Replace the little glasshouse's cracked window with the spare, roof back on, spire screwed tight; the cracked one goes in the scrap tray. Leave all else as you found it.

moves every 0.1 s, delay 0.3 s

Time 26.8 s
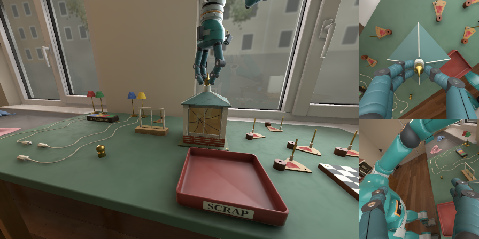C517 R524456292407536501518543589126t500425646i512574647m488574647e620489261 L522496350500600501514501401016t500517646i512483647m488484647e463442304 E507517

L499500501500514500500i500506500m500506500
L500500500500503500500i500505500m500506500
Li500506500m500501499
Lt500501500i500506499
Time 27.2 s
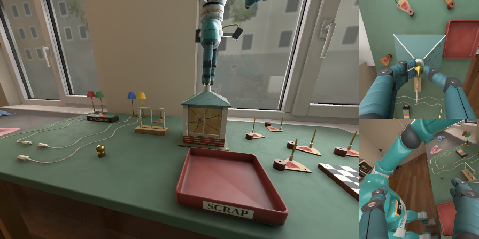C517 R524456292407536501518543589126t500425646i512574647m488574647e620489261 L522496350500600501470501405011t500517645i512488647m488489647e463443305 E507517

L500500500500497500500t500496499i500504498m500506497
L500500500500477500500t500491497i500507496m500510496
L500499499500455500500t500489496i500508496m500511496
Re501500500 L500499499500443499500e501493498
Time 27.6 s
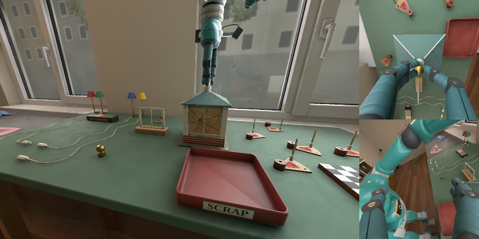C517 R524456292407536501518543589126t500425646i512574647m488574647e620489261 L522496350500600501475501403008t500517645i512492647m488491647e463443305 E507517

L500499499500440499500m500511496
L500499499500440499500t500489496i500509496m500512496
L501499500500441500500t500488495i500510496m500513495
L501499500500441500500t500487494i500510495
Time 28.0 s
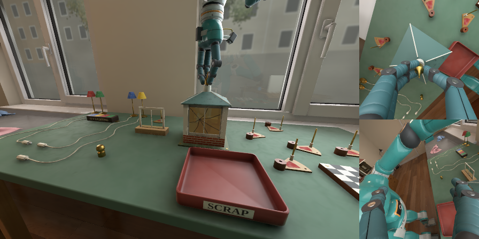C517 R524455292407536501518543589126t500425646i512574647m488574647e620488261 L522496350500600501556500417006t500516645i512492646m488492647e463441304 E507517

L501499499500440499500m500513494
L501499500501440499500
L501499500501440500500
L501498500500441500500
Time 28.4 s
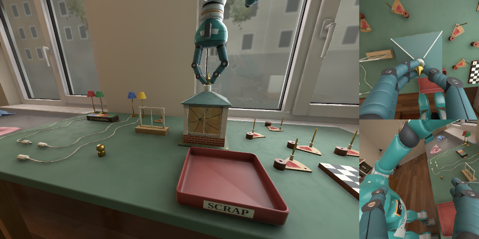C517 R524455292407536501518543589126t500425646i512574647m488574647e620488261 L522496350500600500598500479006t500515645i512493646m488492647e463440304 E507517

L501498500500440499500e501493497
L501498500501440499500
L501498500501440499500
L501498500500441499500
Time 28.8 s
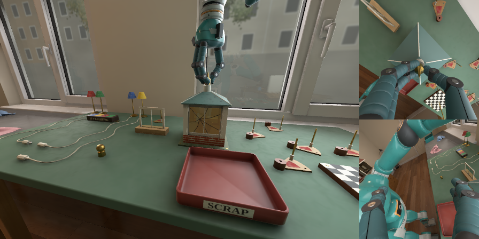C517 R524455292407536501518543589126t500425646i512574647m488574647e620488261 L522496350500600500578500563006t500515645i512493646m488492647e464438303 E507517

L501498500500440499500
L501498500501440500500
L501498501501440500500
L501498501500440499500e505492496
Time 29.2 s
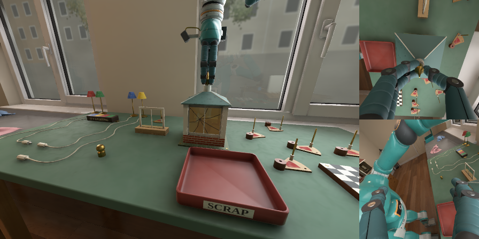C517 R524455292407536501518543589126t500425646i512574647m488574647e620488261 L522496350500600500489500599006t500515645i512493646m488492647e464436302 E507517

L501498501500441499500
L501498500501441500500
L501498501501440500500i500509496
L500498501500440499500
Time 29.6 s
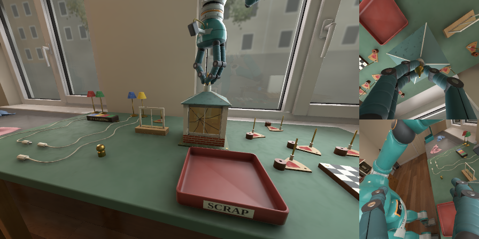C517 R524455292407536501518543589126t500425646i512574647m488574647e620488261 L522496350500600500422500563006t500516645i512493646m488492647e466433301 E507517

L500498500500443499500t500489496i500507498m500510496
L500498500500462500500t500496498i500502499m500504498
L500498500500488500500t500501500i500499500m500499500
L500498500500520500500t500502500i500498500m500498500
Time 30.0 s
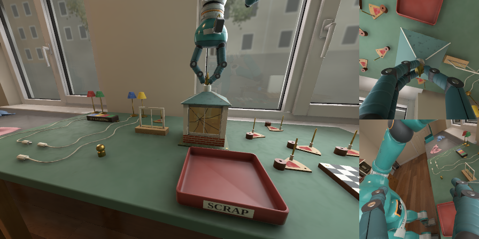C517 R524455292407536501518543589126t500425646i512574647m488574647e620488261 L522496350500600500403500474006t500516645i512493646m488492647e467431300 E507517

L500499500500545500500t500502500i500497500m500497500
L500500500500557501500t500503500i500496500m500496500
L499501500500560501500i500497499
L500500500500560501500
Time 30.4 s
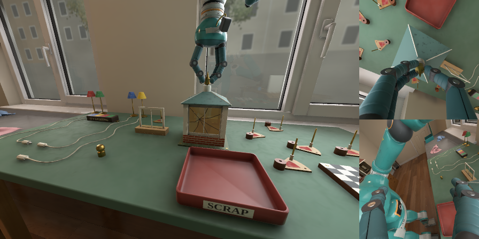C517 R524455292407536501518543589126t500425646i512574647m488574647e620488261 L522495350500600501400500501012t500519645i512490647m488490647e466432300 E507517

L499501500500560501500t500499500i500495500m500494500
L500501500500559500500t500497500i500495501
L500500500500559500500t500498500i500495501
L500500500500560501500
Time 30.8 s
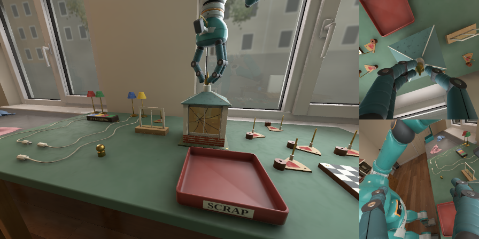C517 R524455292407536501518543589126t500425646i512574647m488574647e620488261 L522495350500600501439499579017t500521645i512487646m488486647e465434301 E507517

L500500500500560501500
L500500500500560501500e498502500
L499501500500560501500
L500500500500560500500
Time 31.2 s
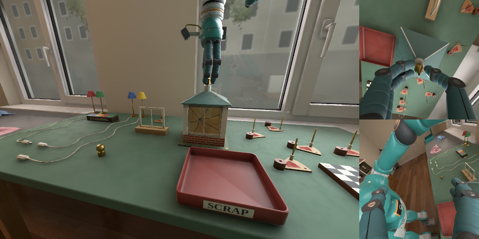C517 R524455292407536501518543589126t500425646i512574647m488574647e620488261 L522495350500600501522499598019t500519645i512482647m488482647e464437303 E507517

L500501500499560500500
L500500500500559501500
L500500500500560501500
L500499499500560500500
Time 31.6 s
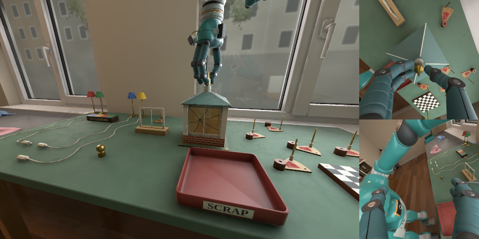C517 R524456292407536501518543589126t500425646i512574647m488574647e620489261 L522495350500600500590500544020t500519645i512482647m488482647e464439303 E507517

L500500500500560500500
L500501500500560500500
L501501500500560501500
L500500500500560501500
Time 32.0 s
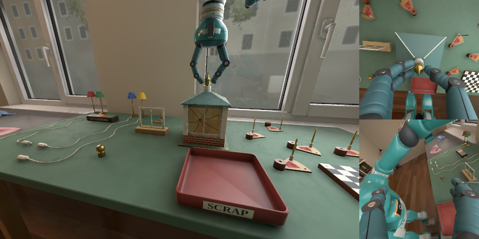C517 R524456292407536501518543589126t500425646i512574647m488574647e620489261 L522495350500600501591500458020t500519645i512482647m488482647e463441304 E507517

L500499500500559500500
L500500500500559500500e500499501
L500501500500560501500t500497500i500504500m500504500
L500500500500560501500t500495500i500505500m500506500
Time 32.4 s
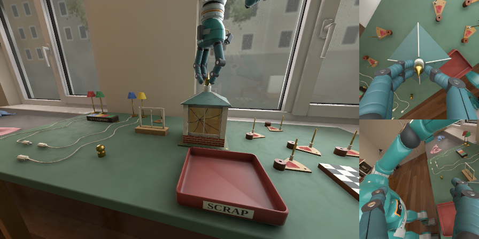C517 R524456292407536501518543589126t500425646i512574647m488574647e620489261 L522495350500600501524501403020t500519645i512482647m488482647e463442305 E507517

L500500500499557500500i500505500m500506500
L499500500499537500500t500501500i500506500m500506500
L500500500500514500500t500501500i500505500m500506500
L500500500i500506500m500506500
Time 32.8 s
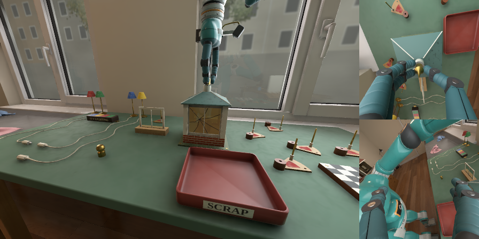C517 R524455292407536501518543589126t500425646i512574647m488574647e620488261 L522495350500600501441501419013t500516646i512486647m488487647e463443305 E507517

L500500500i500506500m500501499
L500500500500497500500t500497499i500502499m500504498
L500500499500478500500t500491497i500506497m500508497
L500500499500455500500t500488496i500508496m500510496
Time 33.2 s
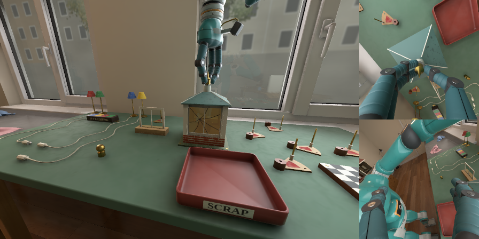C517 R524455292407536501518543589126t500425646i512574647m488574647e620488261 L522495350500600501431501427010t500518646i512491648m488490648e463443305 E507517

L500499500500444500500m500510496
L500499500500441500500t500489496i500509496m500511496
L500499500500440500500t500488495i500510496m500512495
L500499500500440499500t500486494i500511495m500513494
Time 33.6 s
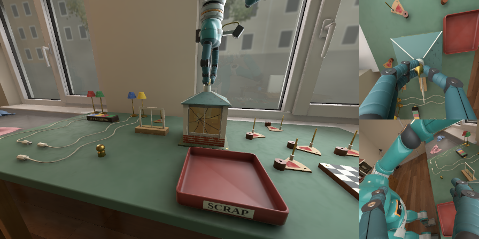C517 R524455292407536501518543589126t500425646i512574647m488574647e620488261 L522495350500600501479501402007t500515645i512492647m488491647e463443305 E507517

L500499499501440499500m500513494
Re500501500 L500499499501441500500i500511495e500493498
L500499499500441500500
L501499499500441499500
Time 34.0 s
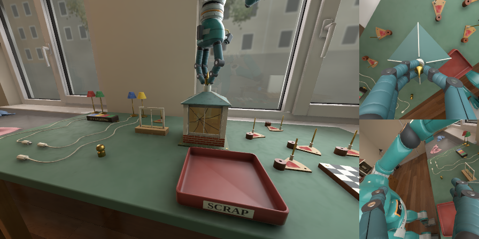C517 R524455292407536501518543589126t500425646i512574647m488574647e620488261 L522495350500600501563501422006t500515645i512492647m488492647e463442304 E507517

L501499499500441499500
L501499499500441499500
L501499499500440499500
L501499499500440499500e502493498
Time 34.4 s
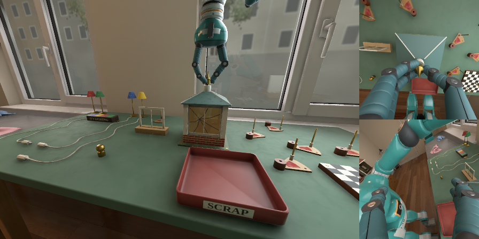C517 R524455292407536501518543589126t500425646i512574647m488574647e620488261 L522495350500600501600500499006t500515645i512492647m488492647e463439304 E507517

L501499500500441499500
L501498500500441500500
L501498500500441500500
L501499500501441499500
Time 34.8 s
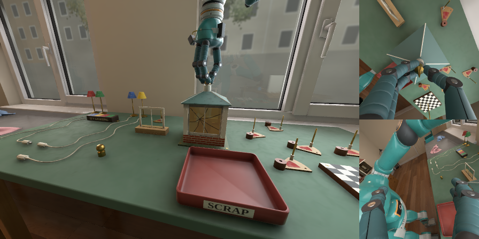C517 R524455292407536501518543589126t500425646i512574647m488574647e620488261 L522495350500600501564500577006t500515645i512492647m488492647e464437303 E507517

L501498500501441499500
L501498500500441499500
L501500500500441499500
L501500500500441500500e504494496
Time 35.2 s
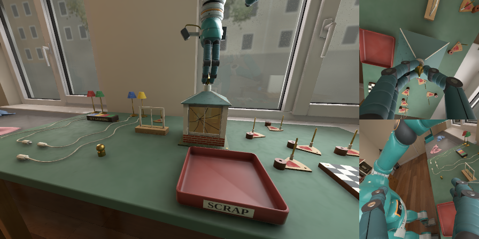C517 R524455292407536501518543589126t500425646i512574647m488574647e620488262 L522495350500600501481499598006t500515645i512492647m488492647e464435302 E507517

L500500500500440500500
L501499500500441499500
L500500500500440499500
L500500500500443499500
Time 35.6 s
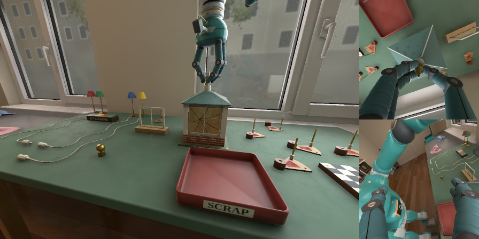C517 R524455292407536501518543589126t500425646i512574647m488574647e620488261 L522495350500600501412499548005t500515645i512492646m488492647e466433301 E507517

L500498500500463500500
L500497500500486500500
L500498500t500488494i500510495m500510496
L500499500500500500500t500490496i500508496m500508497
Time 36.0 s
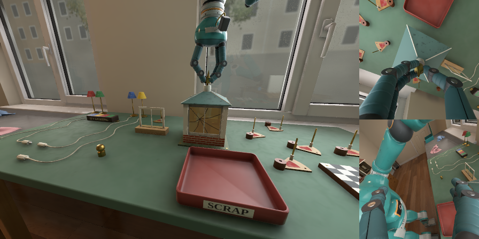C517 R524455292407536501518543589126t500425646i512574647m488574647e620488261 L522494350500600501404500473005t500515645i512492646m488492647e467431300 E507517

hold
hold
R500503506509496497500t500503500i500497500m500497500 L498488499500505500500
R499506512518492493500t500512500i500489500m500489500 L495478496500510500500
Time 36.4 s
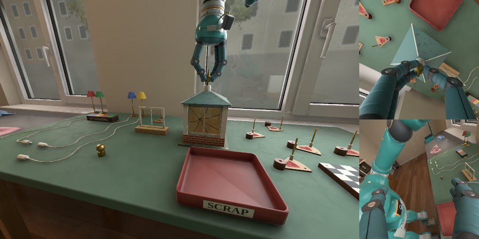C517 R524455292407536501518543589126t500425646i512574647m488574647e620488261 L522494350500600501404500472006t500515645i512492646m488492647e467431300 E507517

R498509516524488490500i500488500m500488500 L483484488500514500500e475477496
R498511518528486488500t500510499i500489499m500489499 L471497479500516500500
R498512521531482487500t500507499i500490499m500490499 L462505473500518500500
R498514524535478485500t500506500i500489500m500489500 L457509468499520500500t500488495i500510496m500510496
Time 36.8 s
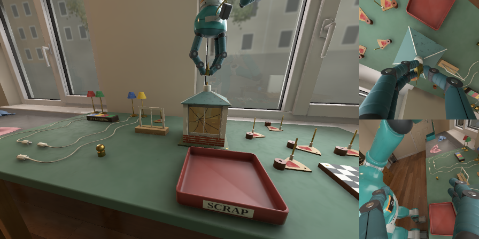C517 R524458296410544501511520597112t500435646i512564647m488564647e617487266 L519488347500600501401500485006t500515645i512492646m488492647e462426299 E507517

R498515526536474484500t500506500i500488500m500488500 L455514465499522501500t500486494i500511495m500511495
R498515527536471483500t500506500i500487500m500487500 L455521466500524501500m500512495
R498515527535468483500t500508500i500488500m500488500 L459532469499526501500
R497515527532467483500t500508500i500488500m500488500e484480516 L468543475499527501500
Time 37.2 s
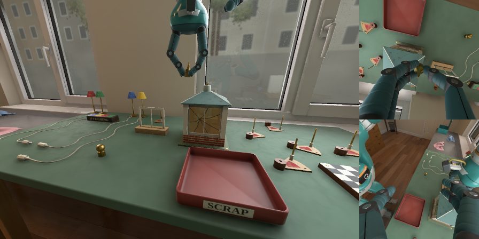C517 R523464307421562500478472593091t500443646i512551647m488551647e609483275 L501492334500600501401500515005t500515645i512492646m488492647e438417297 E507517

R498516527530465484500t500509500i500488500m500488500e486476514 L478552483499526501500t500488495i500510496m500510496
R498516527528463484500t500509500i500488500m500488500e488472512 L488558490499525500500t500490496i500508497m500508497
R498516527526461484500t500509500i500488500m500488500e489469510 L495559496499523500500
R498515527524460484500t500510500i500495500m500495500e484471511 L498557499500521501500i500509496m500509496
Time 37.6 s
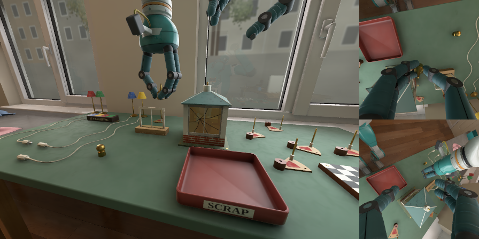C517 R523471319439579500431447548067t500452646i512536647m488536647e601475283 L487509323500600501414499552005t500515645i512492646m488492647e423422297 E507517

R498515527521458484500t500512500i500495500m500495500e480472511 L499549501500517500500t500488495i500510495m500510495
R497515527518457484500t500512500i500497500m500497500e475477512 L500536500500512500500t500487494i500511495m500511495
R497515528516456484500t500505500i500499500m500499500e473475511 L500522500500508500500t500486494i500512495m500512495
R497515527513455484500t500507498i500492498m500492498e467479512 L500509500t500488495i500510496m500510496
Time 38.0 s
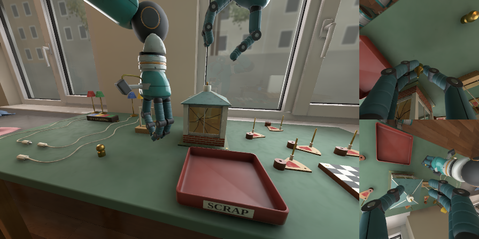C517 R522479330460592500410461481045t500464646i512527647m488527647e594463287 L485533322500600500435500576005t500515645i512492646m488492647e425435303 E507517

R497513527510455484500t500503500i500499500m500499500e464484510 Lt500490497i500508497m500508497
R497514526507456485500t500506499i500496499m500496499
R497512522505462487500t500515496i500490497m500490497 Lt500490496
R498508516503472491500t500501501i500502501m500502501
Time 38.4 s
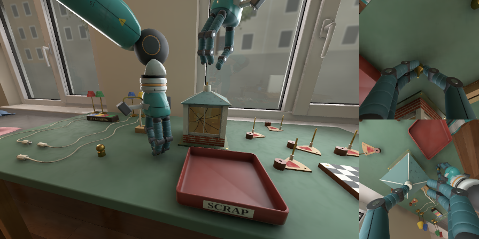C517 R521485342484599500437490423031t500473645i512521646m488521646e580454292 L486539322500600500440500580006t500515645i512492646m488492647e427438305 E507517

R499505510501483494500
R499502504501492497500t500493502i500507502m500507502
hold
R500500500
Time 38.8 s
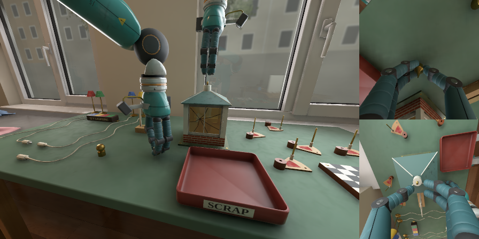C517 R521489350499600500475500403026t500478645i512521646m488521646e568451295 L485539322500600500440500580006t500515645i512492647m488492647e427438305 E507517

hold
L500501500t500487494i500511495m500511495
L500502500t500486494i500512495m500512495
L500504500
L500505500i500512494
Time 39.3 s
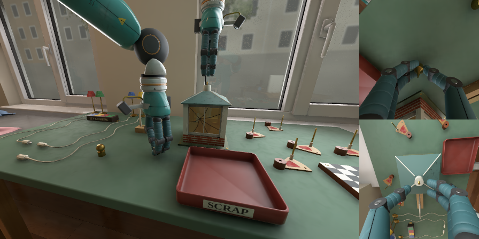C517 R521489350500600501477501403032t500475645i512524647m488524647e568451295 L486539322500600500440500580006t500515645i512492647m488492647e427438305 E507517

L500505500
L500504500
L500500500t500485493i500513494m500513494
Lt500483492i500514494m500514494
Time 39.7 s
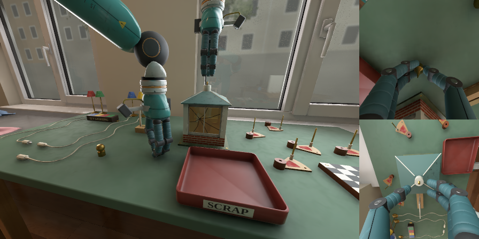C517 R521489350500600501477501403032t500475645i512524647m488524647e568451295 L486541322500600500440500580005t500514645i512492646m488492647e427439305 E507517

hold
hold
hold
hold
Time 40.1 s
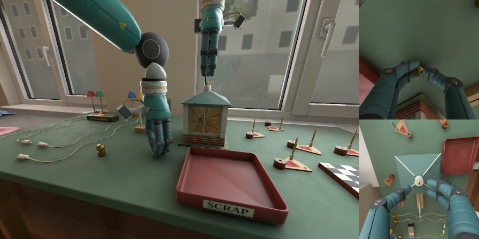C517 R521489350500600501477501403032t500475645i512524647m488524647e568451295 L486541322500600500440500580005t500514645i512492646m488492647e427439305 E507517

R500511500t500502500i500497500m500497500 L500499500t500486494i500512495m500512495
R500522500t500504500i500495500m500495500 Lt500494498i500505498m500505498
R500525500t500504500i500495500m500495500 Lt500501500i500499500m500499500
R500521501t500504500i500495500m500495500 Lt500502500i500498500m500498500
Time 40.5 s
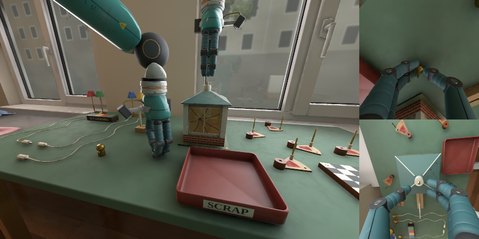C517 R521489350500600501477501403032t500475645i512524647m488524647e568452295 L486541322500600500440500580005t500514645i512492646m488492647e427439305 E507517

R500512500t500504500i500495500m500495500 Lt500503500i500497500m500497500
Rt500504500i500495500m500495500 L500498500t500503500i500496500m500496500
Rt500499500i500495500m500495500 L500493500t500508500i500488499m500487499
Rt500499500i500495500m500499500 L500488500m500489499
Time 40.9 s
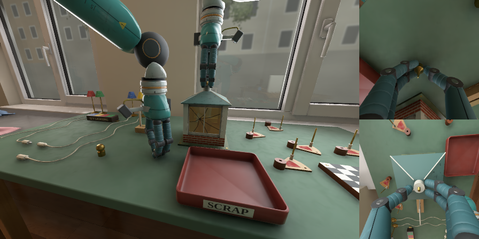C517 R521499350500600501477501403020t500480645i512517647m488517647e569457295 L486541322500600500440500580010t500517645i512490647m488490647e427439305 E507517

Rt500501500i500499500m500499500 L500491500t500504500i500493500m500493499
R500500501t500511497i500495498m500494498 Lt500499500m500498500
Rt500517494i500491496m500488496 L500500500
Rt500514495m500489496
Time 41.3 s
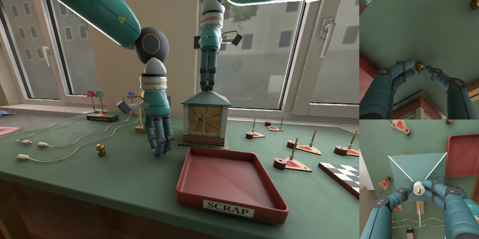C517 R521499350500600501477501403018t500479646i512513647m488515647e570457295 L486537322500600500440500580027t500524645i512480646m488480647e426437304 E507517

R499499499t500514494i500490496m500487495 L500498500500501500500
R499492499 L500487500500503499500
R500483500 L500473501500508498500t500496500i500504500m500504500
R499470500t500516493i500489495m500486494 L502462501500524495500t500495500i500505500m500505500
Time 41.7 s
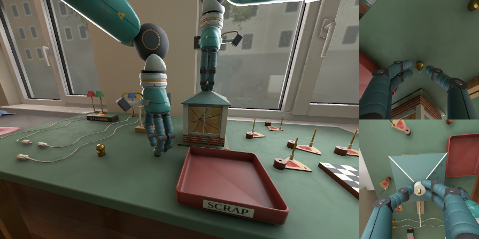C517 R521499350500600501477501403014t500482645i512513646m488515647e569457295 L486537322500600500440500580026t500522645i512479647m488479647e426437304 E507517

R501461499t500513494i500491496m500487494e493472498 L503458502500540492500t500499500i500501500m500501500
R507452498t500514494i500491496m500486494e499462493 L503462504501548489500t500494498i500505498m500505498
R518450496t500516493i500490496m500484493e507459490 L504469504503551488500t500499500i500501500m500501500e486502495
R537466491t500518492i500488495m500483493e530470487 L504473504505552488500t500493498i500505499m500505499e480506494
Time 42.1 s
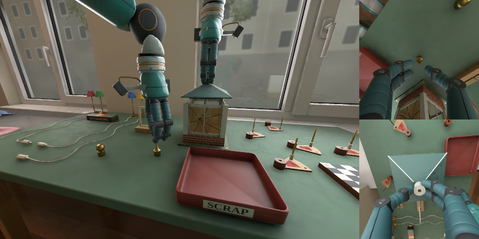C517 R520490350500600501477501403013t500483645i512512646m488515647e567450295 L486524323505600499462503593019t500519645i512482647m488482647e418433301 E507517

R555487487t500519491m500482492e552486484 L505474504508551487500t500489495i500509497m500509497e481510495
R564498485i500488495e559492480 L505477505510551486500t500485494i500512496m500512496e483510495
R564499485t500519491m500481492e553496478 L507478505512551486500t500505502i500497501m500497501
R563499485e548499476 L508481506514549486500i500493503
